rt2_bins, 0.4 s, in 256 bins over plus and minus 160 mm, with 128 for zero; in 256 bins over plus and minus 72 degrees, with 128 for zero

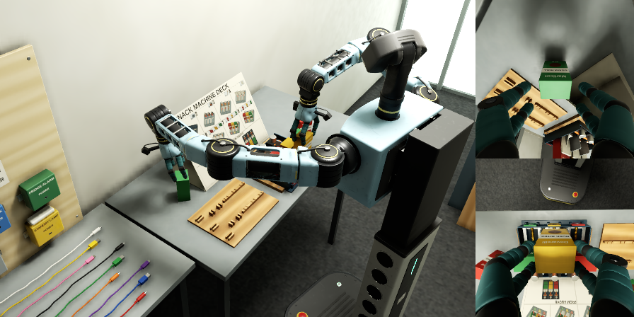R 360 -29 987, 0 0 -100, -20 98 0, 52, tips 18 -34 131, 19 35 131, -19 35 131, -19 -34 131. L 563 386 932, -11 -18 -98, 86 -51 0, 68, tips 19 42 131, 19 -42 131, -19 -41 131, -19 42 131. Base. Camera -464 1039 1948, 58 -52 -63, -67 -75 1

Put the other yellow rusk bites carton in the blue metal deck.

0 133 128 104 128 127 129 170 128 128 128 128 128 128 128 128 128 128 128 128 128 128 128 128 128 128 99 128 128 128 128 128 128 128 128 128 128 128 128 128 128 128
